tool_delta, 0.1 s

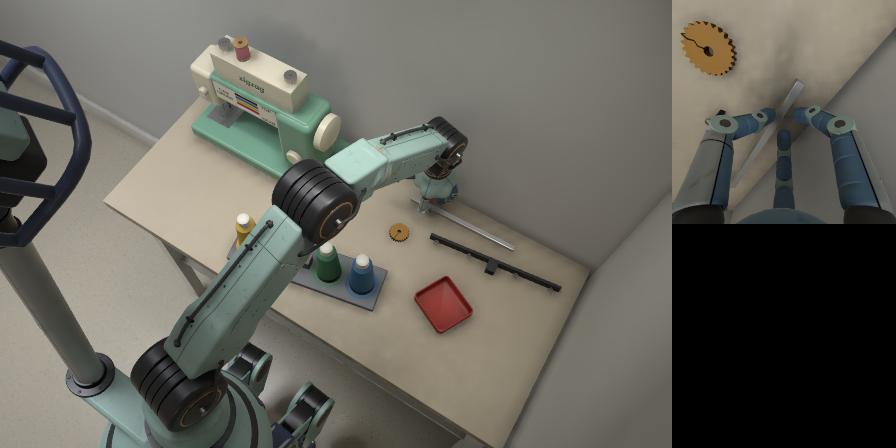R 183 1196 671, 4 100 5, 52 -7 85, 23, tips 0 -20 147, 17 10 147, -17 10 147. Base. Camera 1230, -3 89 46, 100 3 0

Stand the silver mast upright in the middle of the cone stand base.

R500499514500500500501t500500500i500501500m499500500 B500500500
